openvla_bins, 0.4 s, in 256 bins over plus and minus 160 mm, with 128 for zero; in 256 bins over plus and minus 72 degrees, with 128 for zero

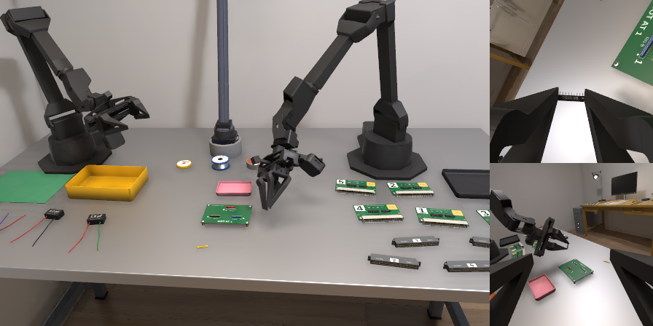R -267 -101 968, 80 30 -52, -60 47 -65, 66. L 52 89 861, -20 91 -35, -33 27 90, 22. Camera 526, -5 -89 -45

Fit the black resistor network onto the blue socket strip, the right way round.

128 128 128 128 128 128 255 116 117 137 117 185 103 76
